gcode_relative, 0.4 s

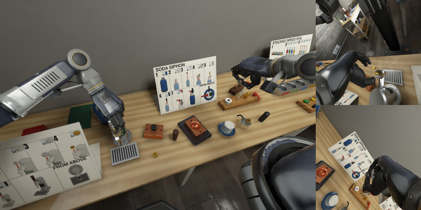R 421 -459 376, 27 -20 -94, 94 27 21, 9, tips 17 30 106, 18 62 108, 6 45 64, -10 42 58, -22 41 52. L 447 50 281, 0 0 -100, 83 55 0, 45, tips 15 -17 125, 24 -76 126, 6 -77 125, -10 -40 66, -21 -39 60. Base. Head -17 49. Camera 108 -26 726, 63 -20 -75, -30 -95 0

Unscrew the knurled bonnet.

T1 G91 G1 X0.0 Y0.0 Z0.0 A0.0 B0.0 C0.0 S5.4
T2 G91 G1 X0.8 Y2.4 Z-40.7 A0.2 B0.1 C-1.2 S44.7
